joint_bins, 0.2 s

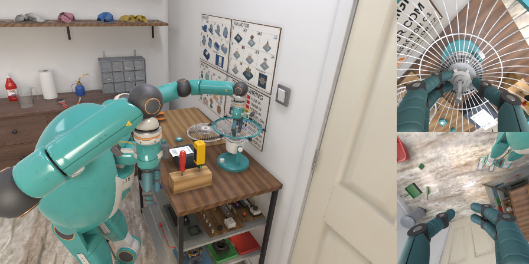R joints 115 96 -63 105 119 -116 -59, 363 -359 388, 1 -1 -100, -20 98 -1, 28, tips 0 -23 146, 12 22 147, -12 22 146. L joints 89 74 -64 70 -87 97 -86, 551 422 191, -1 1 -100, -23 -97 -1, 34, tips 0 26 145, 12 -26 147, -12 -25 147. Torso joints 463. Base. Camera 548 -871 821, -13 89 -44, 99 16 3

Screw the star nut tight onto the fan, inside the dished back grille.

128 127 128 127 127 128 128 56 128 128 128 128 128 128 128 128 128 129 127 128 125 128 129 127 0 128 128 128 128 128 128 128 128 128 128 128 128 128
